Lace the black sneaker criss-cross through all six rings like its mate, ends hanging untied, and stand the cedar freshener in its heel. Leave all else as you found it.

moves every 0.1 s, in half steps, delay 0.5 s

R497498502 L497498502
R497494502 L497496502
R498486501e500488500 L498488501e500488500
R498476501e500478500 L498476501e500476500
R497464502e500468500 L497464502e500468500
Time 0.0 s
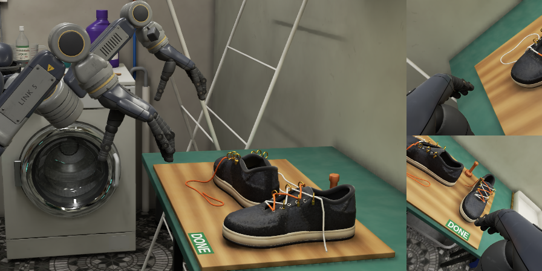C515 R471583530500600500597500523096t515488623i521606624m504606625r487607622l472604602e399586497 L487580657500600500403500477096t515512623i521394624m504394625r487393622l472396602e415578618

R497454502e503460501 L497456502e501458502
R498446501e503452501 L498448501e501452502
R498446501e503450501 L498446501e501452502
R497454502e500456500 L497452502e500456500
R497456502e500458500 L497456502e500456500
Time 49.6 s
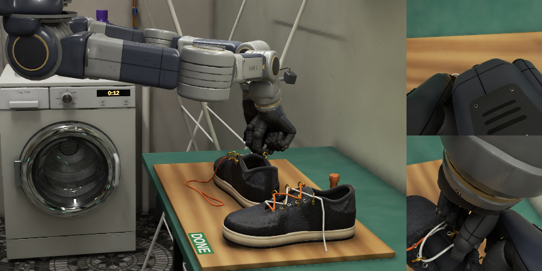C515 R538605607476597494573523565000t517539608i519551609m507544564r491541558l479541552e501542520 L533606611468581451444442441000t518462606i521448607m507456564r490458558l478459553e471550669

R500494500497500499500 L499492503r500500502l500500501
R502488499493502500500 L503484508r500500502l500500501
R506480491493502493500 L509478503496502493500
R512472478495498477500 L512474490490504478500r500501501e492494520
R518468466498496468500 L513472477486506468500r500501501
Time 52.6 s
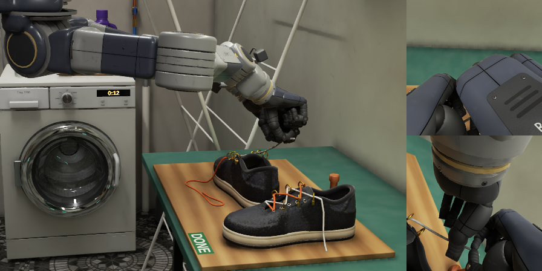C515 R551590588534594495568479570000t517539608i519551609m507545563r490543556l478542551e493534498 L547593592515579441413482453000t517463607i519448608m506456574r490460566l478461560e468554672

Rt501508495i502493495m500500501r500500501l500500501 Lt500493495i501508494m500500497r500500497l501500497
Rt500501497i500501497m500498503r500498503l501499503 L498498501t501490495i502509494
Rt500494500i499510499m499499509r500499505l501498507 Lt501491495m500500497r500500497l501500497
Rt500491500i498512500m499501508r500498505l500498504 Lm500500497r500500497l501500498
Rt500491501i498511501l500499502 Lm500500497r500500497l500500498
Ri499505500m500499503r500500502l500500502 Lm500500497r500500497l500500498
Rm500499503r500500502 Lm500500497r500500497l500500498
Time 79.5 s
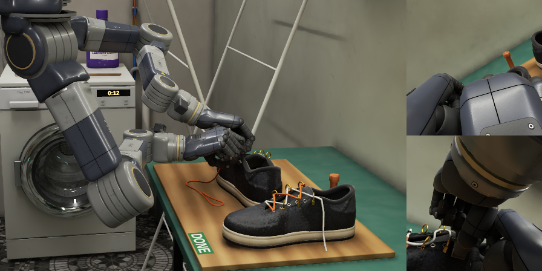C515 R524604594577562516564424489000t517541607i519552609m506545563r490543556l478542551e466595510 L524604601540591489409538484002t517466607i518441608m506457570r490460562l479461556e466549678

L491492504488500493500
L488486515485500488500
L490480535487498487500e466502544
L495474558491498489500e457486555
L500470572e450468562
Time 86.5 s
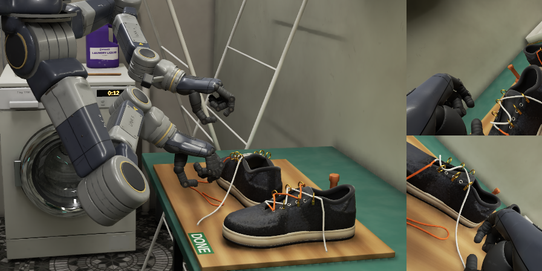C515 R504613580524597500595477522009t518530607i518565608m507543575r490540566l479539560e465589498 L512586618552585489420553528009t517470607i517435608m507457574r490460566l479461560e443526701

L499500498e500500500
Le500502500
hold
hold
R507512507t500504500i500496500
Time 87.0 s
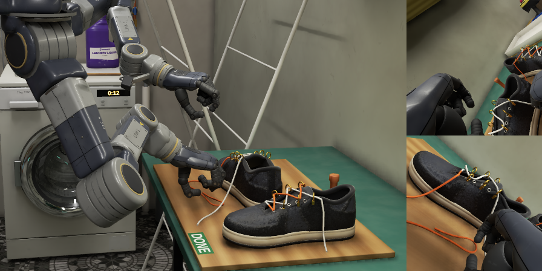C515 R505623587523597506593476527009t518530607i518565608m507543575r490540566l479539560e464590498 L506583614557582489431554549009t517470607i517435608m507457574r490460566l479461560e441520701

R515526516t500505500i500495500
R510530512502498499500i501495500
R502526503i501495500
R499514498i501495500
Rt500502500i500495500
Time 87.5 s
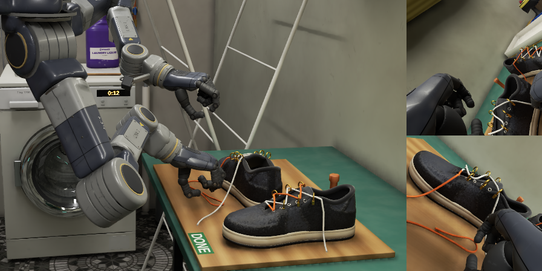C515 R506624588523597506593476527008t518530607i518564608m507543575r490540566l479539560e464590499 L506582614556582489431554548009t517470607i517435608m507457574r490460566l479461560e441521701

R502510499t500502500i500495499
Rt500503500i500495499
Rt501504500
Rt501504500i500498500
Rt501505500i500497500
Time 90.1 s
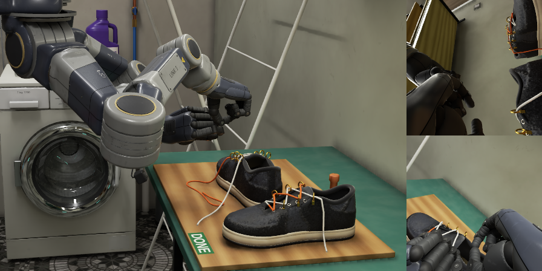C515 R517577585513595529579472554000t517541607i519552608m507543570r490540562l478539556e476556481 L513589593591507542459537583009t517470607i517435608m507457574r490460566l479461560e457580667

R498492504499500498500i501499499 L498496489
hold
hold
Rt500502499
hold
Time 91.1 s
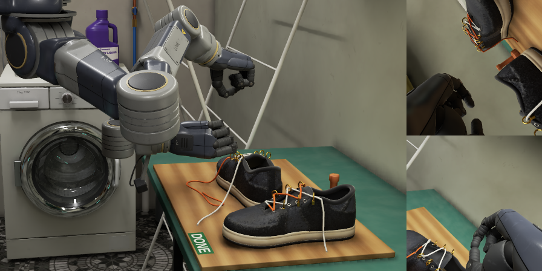C515 R519565587519593530579467552000t517541606i520552608m507543568r490541561l479540555e480550483 L515588578567502574426500567009t517470607i517435608m507457574r490460566l479461560e463582634

R495546489485492524500t500495500i499505500m500500502r500500502l500500501 L501516564504542495500e493494641
R490562492481494522500t500489501i499511501m500500505l500498503 L497516579502550499500e487472666
R483574492480496518500t501488502i498512501m500500505r500500503l500499504 L491514580499548503500e475454662
R476582489481500510500t500492501l500499503 L482508571497540509500e467442642
R471588488484504501500t500497500r500500502 L479500562495532515500
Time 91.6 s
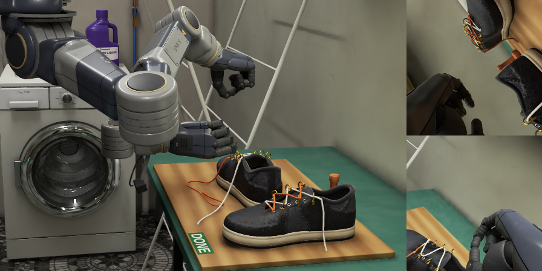C515 R519568586515595528580471553000t517541606i520553607m507543568r490541561l479540555e480549483 L515588580571500570430500571009t517470607i517435608m507457574r490460566l479461560e463583640

R466592491487508494500t500500499i499500500 L478496553496526519500
R465592497488510493500r500499501e497546517 L478496546494520520500
R467590505488512496500e504546524 L479500545496516519500
R471590510489512498500t500501500i500499500e504550531 L482506545500516519500
R480588513494508502500e498548530 L488512547504518517500
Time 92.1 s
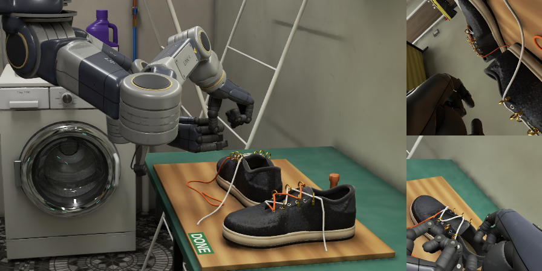C515 R514589582502599512581492558011t517529607i518565608m507543574r490541565l479539559e480553484 L513592599593505535465499594009t517470607i517435608m507457574r490460566l479461560e455570681

R489582517498506504500e494546523 L492520546507520514500
R495552511 L495514532507514510500
R497518502501500502500 L497506514
hold
R499498498500500500500
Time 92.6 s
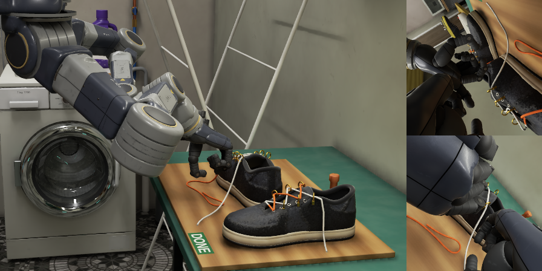C515 R506615583505600502586495550009t517530606i517564608m507543574r490540566l479539560e479566490 L508594611596523518483496598009t517470607i517435608m507457574r490460566l479461560e443551700

L499498498500500500500
R500498500t500502500i500497500
R506512508500504500500t500504500i501494500
R512528518500508500500t500504500
R510532515t500503500i501494500
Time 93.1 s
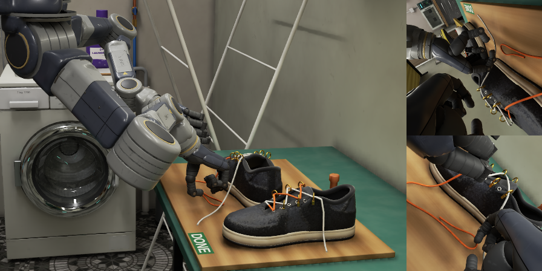C515 R506622585503600502587496549009t517530607i517564608m507543574r490540566l479539560e478570491 L507596615595527512489492599009t517470607i517435608m507457574r490460566l479461560e439546703

R503526505t500502500i500494500
R498516501t500502500i500494500
Rt500502500i501494499
R496502498t500503500i501495499
Rt500503500i501495499
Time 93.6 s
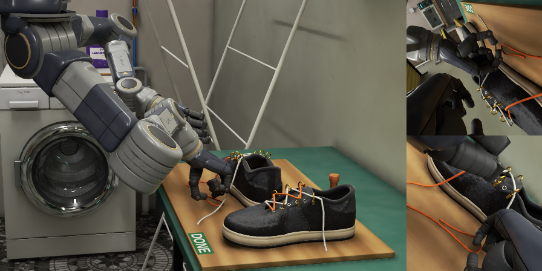C515 R508627587503600501589497546002t517534607i519558608m507543574r490540566l479539560e478574495 L507596615595528512490492599009t517470607i517435608m507457574r490460566l479461560e439546703

Rt500503500i500496499
Rt500504500
Rt500502499i500499499
Rt501503498i501497498
Rt501506497i502494496m500500497r500500497l500501498
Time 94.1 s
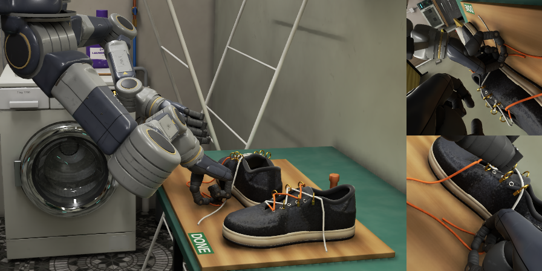C515 R508629588503600502589496546000t517537607i520550608m507543574r490540566l479539560e478575495 L507596615595527512490492599009t517470607i517435608m507457574r490460566l479461560e439546703

R497496492502504496500t501509495i502492494l501500497 L497502492501502494500
R493486486506510491500m500500497r500500497l501501497 L496506486502504489500
R493458486508510490500i499492495m500500497r500500497l501501497e489496483 L495506482502506489500
R494432487506508494500m500500497r500500497e504482488 L494506480501506487500
R505414497504518507500m500500497r500500497l500500498e522484512 L496506479503504486500
R515406512505530523500m500500497r500500497l500500498e545486542 L496506479503502486500
R521404525505536533500m500500497l500500498e565476565 L498504475500502488500
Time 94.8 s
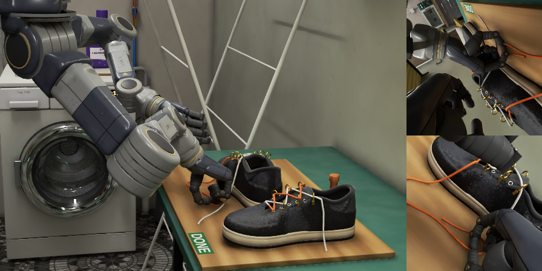C515 R508628586505600503590494544000t518537606i521550608m507543571r490540563l479539557e475576493 L507596614596525511490492599009t517470607i517435608m507457574r490460566l479461560e439549703

R524404530504536538500m500500497r500501498l500501498e571462578 L497500471497498488500
R523404535500534540500l500501498e571450585 L500496464497492488500
R523404538496534541500m500501498r499501499e567430587 L501492458495490489500
R523404542493534540500r499501499l500501499e561398582 L501488454492486491500
R521408543494534538500e548378569 L501488451492484491500
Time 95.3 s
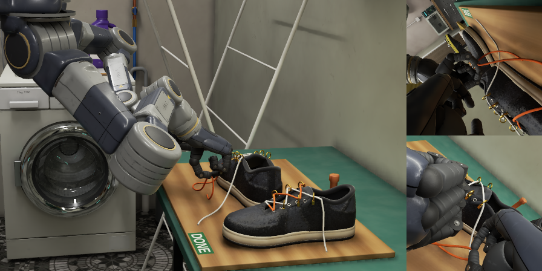C515 R509607586499600508597499525000t517537607i519550608m507544567r490540559l479540554e484571500 L507598608599513508493491599009t517470607i517435608m507457574r490460566l479461560e440558700

R513438530495522525500r500501499e525416541 L500492467494488494500
R504476509499508510500r500502499e507472517
R499496498e500498500
hold
hold
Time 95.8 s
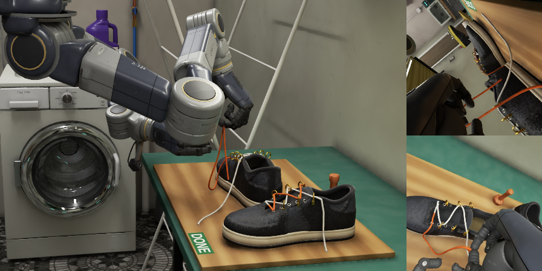C515 R515581597464593512593537491000t517537607i519550608m507544563r490542557l478542551e501548522 L508596597598503517483498599009t517470607i517435608m507457574r490460566l479461560e445574687

hold
hold
hold
hold
hold
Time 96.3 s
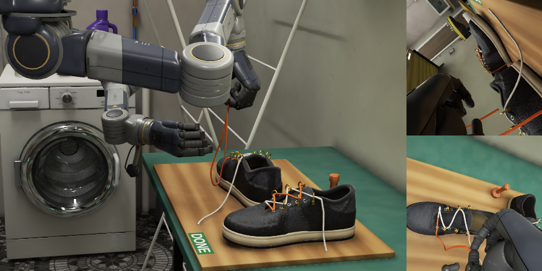C515 R516575600458590513589544484000t517537607i519550608m507545563r490543556l478542551e501544524 L508595595598502521479500598009t517470607i517435608m507457574r490460566l479461560e445576685

hold
hold
hold
hold
hold
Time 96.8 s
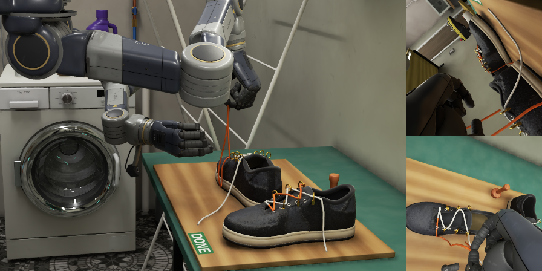C515 R516575600458590513589544484000t517537607i519550608m507545563r490543556l478542551e501544524 L508595595598502521479500598009t517470607i517435608m507457574r490460566l479461560e445576685

hold
hold
hold
hold
hold
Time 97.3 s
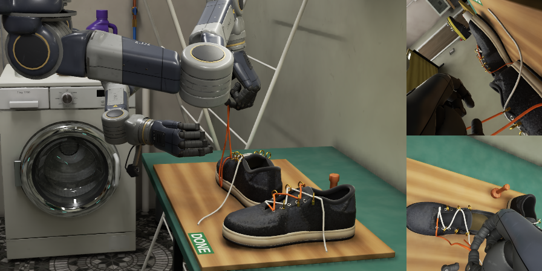C515 R516575600458590513589544484000t517537607i519550608m507545563r490543556l478542551e501544524 L508595595598502521479500598009t517470607i517435608m507457574r490460566l479461560e445576685

hold
hold
hold
hold
hold
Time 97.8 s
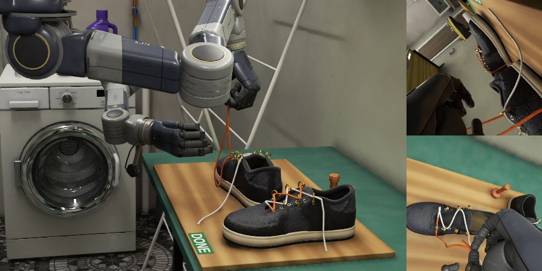C515 R516575600458590513589544484000t517537607i519550608m507545563r490543556l478542551e501544524 L508595595598502521479500598009t517470607i517435608m507457574r490460566l479461560e445576685

hold
hold
hold
hold
hold
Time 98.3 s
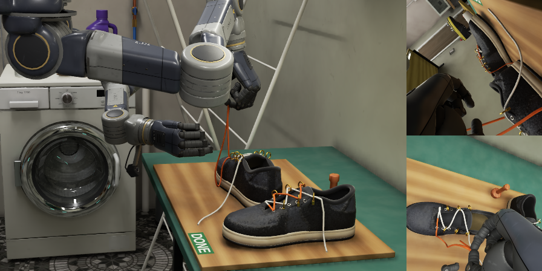C515 R516575600458590513589544484000t517537607i519550608m507545563r490543556l478542551e501544524 L508595595598502521479500598009t517470607i517435608m507457574r490460566l479461560e445576685

hold
hold
hold
hold
hold
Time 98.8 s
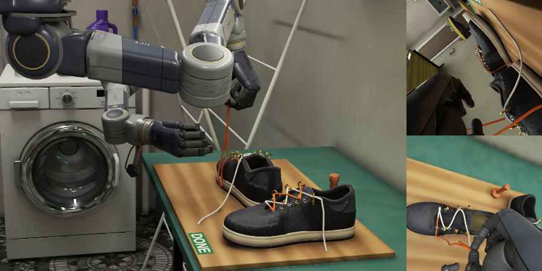C515 R516575600458590513589544484000t517537607i519550608m507545563r490543556l478542551e501544524 L508595595598502521479500598009t517470607i517435608m507457574r490460566l479461560e445576685

hold
hold
hold
hold
hold
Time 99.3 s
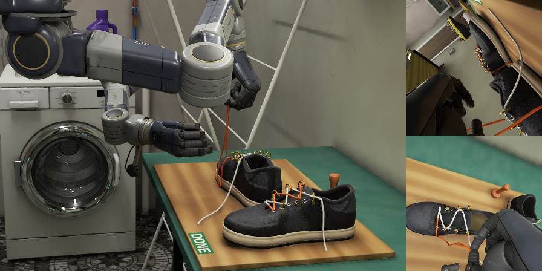C515 R516575600458590513589544484000t517537607i519550608m507545563r490543556l478542551e501544524 L508595595598502521479500598009t517470607i517435608m507457574r490460566l479461560e445576685

hold
hold
hold
hold
hold
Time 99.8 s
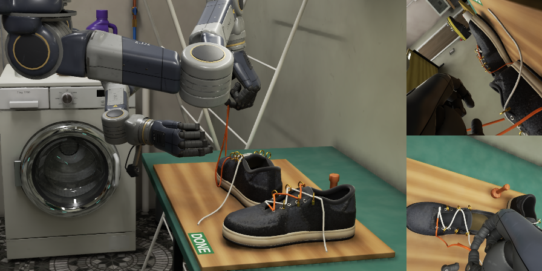C515 R516575600458590513589544484000t517537607i519550608m507545563r490543556l478542551e501544524 L508595595598502521479500598009t517470607i517435608m507457574r490460566l479461560e445576685

hold
hold
hold
hold
hold
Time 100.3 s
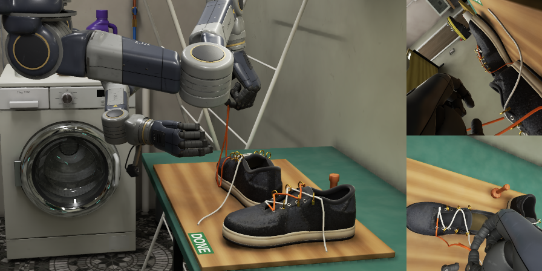C515 R516575600458590513589544484000t517537607i519550608m507545563r490543556l478542551e501544524 L508595595598502521479500598009t517470607i517435608m507457574r490460566l479461560e445576685

hold
hold
hold
hold
hold
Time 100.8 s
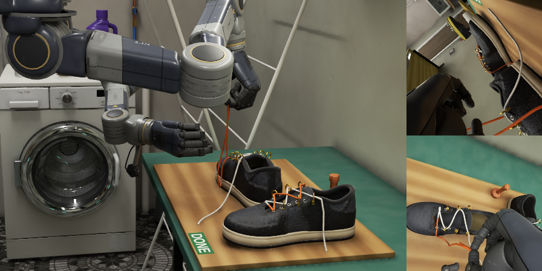C515 R516575600458590513589544484000t517537607i519550608m507545563r490543556l478542551e501544524 L508595595598502521479500598009t517470607i517435608m507457574r490460566l479461560e445576685

hold
hold
hold
hold
hold
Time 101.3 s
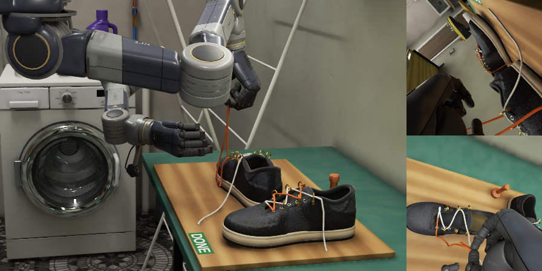C515 R516575600458590513589544484000t517537607i519550608m507545563r490543556l478542551e501544524 L508595595598502521479500598009t517470607i517435608m507457574r490460566l479461560e445576685

hold
hold
hold
hold
hold
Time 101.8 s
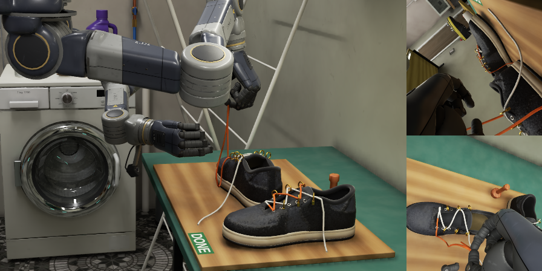C515 R516575600458590513589544484000t517537607i519550608m507545563r490543556l478542551e501544524 L508595595598502521479500598009t517470607i517435608m507457574r490460566l479461560e445576685

hold
hold
hold
hold
hold
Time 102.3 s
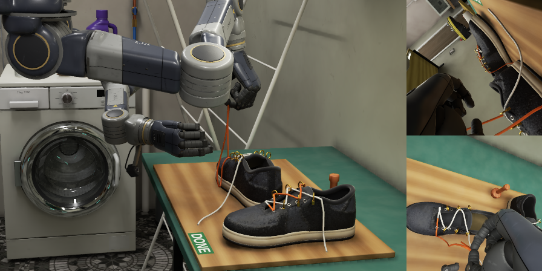C515 R516575600458590513589544484000t517537607i519550608m507545563r490543556l478542551e501544524 L508595595598502521479500598009t517470607i517435608m507457574r490460566l479461560e445576685

L530492509512500492500t500498500i500502500
L558486519521500488500t500495500i501505500
L552490516514500493500i501505500e525466505
L532494508i501505500e516480502
L513496501i500505500e504494499
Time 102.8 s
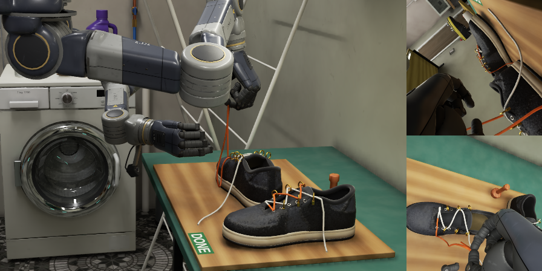C515 R516575600458590513589544484000t517537607i519550608m507545563r490543556l478542551e501544524 L508595595598502521479500598009t517470607i517435608m507457574r490460566l479461560e445576685

Lt500499500i500505500
Lt500498500i500505500
L497500499t500497499i501505499
Lt500497499
L494500499t500497500i501505499
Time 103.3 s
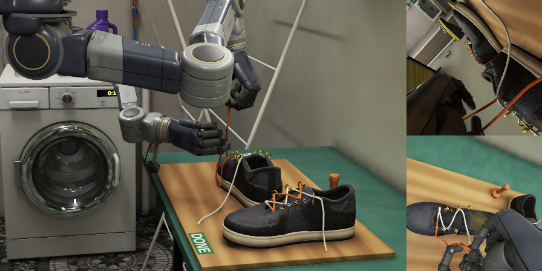C515 R516575600458590513589544484000t517537607i519550608m507545563r490543556l478542551e501544524 L519593598598495521479491597002t517465607i519441608m507457574r490460566l479461560e449570686

L481498496t500496500
L470494494t500495500i501505499
L476496497t500498498i500503498
L490498499t501495496i501506496m500500499r500500499l500500499
Lt501491495i502509494m500500497r500500497l500500497
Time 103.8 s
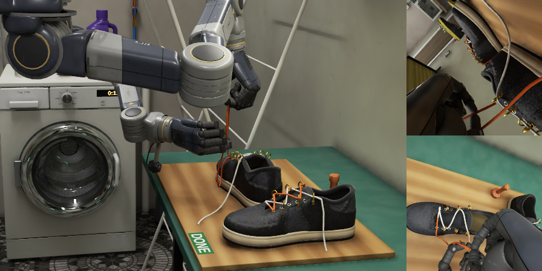C515 R516575600458590513589544484000t517537607i519550608m507545563r490543556l478542551e501544524 L519593598598495521479491597000t518463607i519447608m507457574r490460566l479461560e449571686

Lt501490495i502509494
Lm500500497r500500497l501500497
Lm500500497r500500497
Lm500500497l501500498
Lm500500497r500500497l500500498
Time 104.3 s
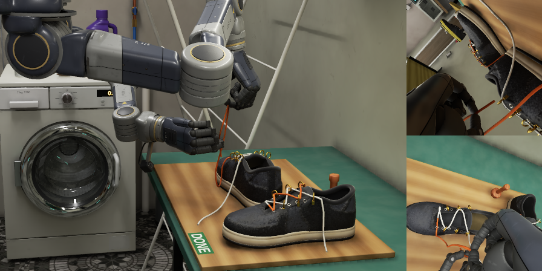C515 R516575600458590513589544484000t517537607i519550608m507545563r490543556l478542551e501544524 L514592597598495521479491597000t518462607i519449608m507456573r490460565l479460559e448572686

Lm500500497l500500498
Lm500500497r500499497l500500498
Lm500500497l500499498
Ri502493495 Lm500500497
Rt501504497i501499497m500500502r500499502l501499502e501492497 Lm500499498r499499499l500499499
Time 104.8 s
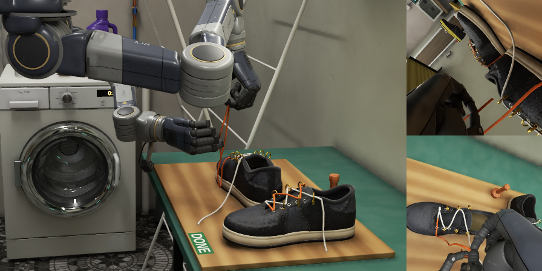C515 R516575600458590513589544484000t517537607i519550608m507545563r490543556l478542551e501544524 L514592597598495521479491597000t518460606i519450608m507456568r490460561l479460555e448572686

Rt501496500i499509499m499499504r500499504l501497504 Lr499499499l500499499
Rt500492500i498514500m499499506r500497509l501498507
Rt500491501i498513501m500500506 Lr500499499l500499499
Rt500495501i499507501m500500504l500500504
Rt500499500r500500502 Lr500499499
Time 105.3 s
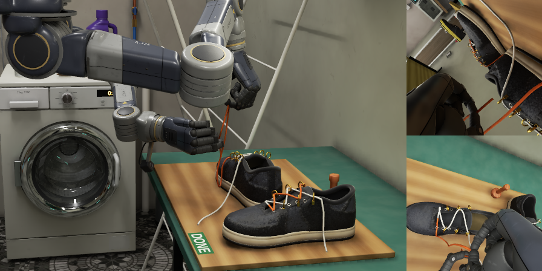C515 R516575600458590513589544485000t517537607i519550608m507545563r490543556l478542551e501543524 L514592597598495521479491597000t518460606i519450608m507456564r491459557l479459552e448572686

Rm500500504
R500500500500498500500e501490497 L498498501497496502500
R509504503499490498500m500500502e502480499 L498498508486482512500
R518506505499484498500 L499496513477470520500
R519508504502482499500 L498496516472464523500
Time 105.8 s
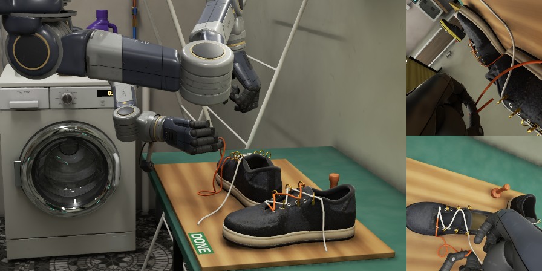C515 R516575600458590513589544484009t517530607i518564608m506544571r490540565l479539559e502543524 L514592597598495521479491597000t518460606i519450608m507455563r490458556l478458551e448572686

R519508504504480499500 L499498517469462523500
R520506501504480499500 L501498516469462523500
R518504502506482498500 L501496516469460525500e499540448
R517504503507484500500 L500496519468460524500e504532445
R516504502510484501500 L502498518468460524500e505526446
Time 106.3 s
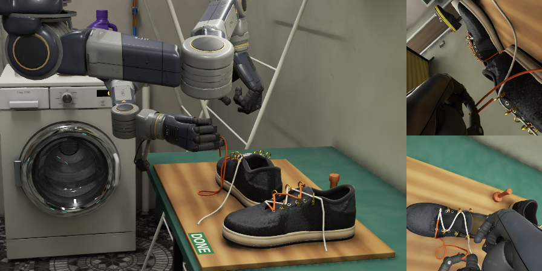C515 R519576601458590509590543492009t517530606i518565608m506543574r490540566l479539559e502541524 L514592600593509536464500593000t518460606i519450608m507455563r490457556l478458551e446580681

R514504500513484501500 L502496518468460524500e511518447
R514502500513486501500 L502496518468460524500e519510452
R513502501513488501500 L503496519468460524500
R513502501516488502500 L506494520467462522500
R512502500516488502500 L506496520468462521500
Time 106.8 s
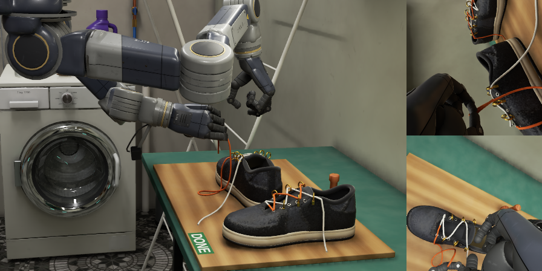C515 R525578601456590507590543510009t517530606i518565608m506543574r490540566l479539559e501543522 L514593606568543559430514570000t518460606i519450607m507455563r490457556l478458551e446591667

R510504501514488500500 L504498521469460523500
R508504502515488497500 L504498521468460524500
R508504502515488497500 L506498520467460522500
R509506503515488497500 L507498522467460522500
R509508503512488497500 L507502522467462522500
